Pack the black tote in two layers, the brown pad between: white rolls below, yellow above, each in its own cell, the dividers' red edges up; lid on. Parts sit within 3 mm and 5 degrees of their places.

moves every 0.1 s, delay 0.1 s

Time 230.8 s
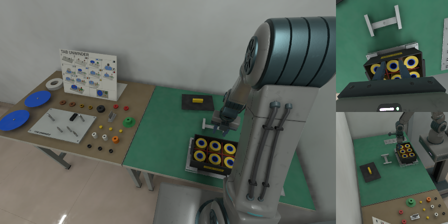C549 R562659354500600500591500459037e543529303

R492507557500524500500
R492509558500525500500
R492510558501525500500
R493509557501525500500
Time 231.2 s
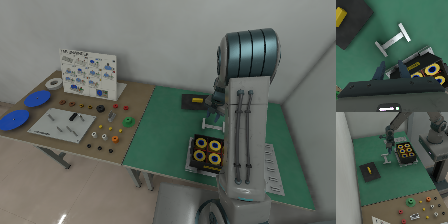C549 R559662379500600499570499429037e537539319

R492509557501525500500
R492509558501525500500
R492510557500524500500
R494510554500524500500
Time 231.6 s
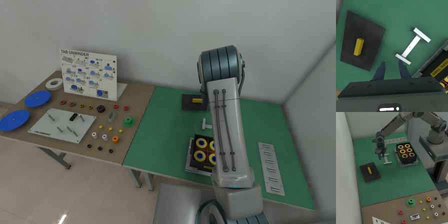C549 R556666404500600499539499408037e532555334

R495510550501522500500
R495509544501519500500
R496510537501516500500
R497510532501514500500
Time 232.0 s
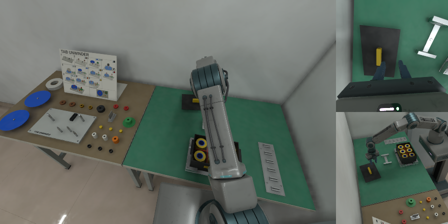C549 R553670425501600499509499400037e531575346

R498511524501511501500
R499511518501508501500
R500510511501504500500
R500508505501502500500
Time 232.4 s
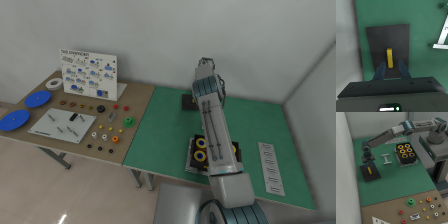C549 R552675434500600499494499400037e534590352

R500504501
R500501500500500500500
hold
hold
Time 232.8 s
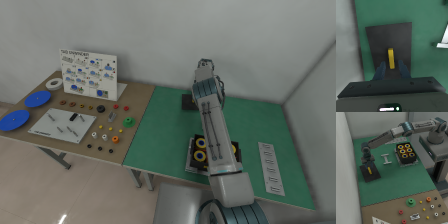C549 R552676435500600500493500400037e535593353

hold
R501505501
R501511502
R501515502500499500500
R500515501
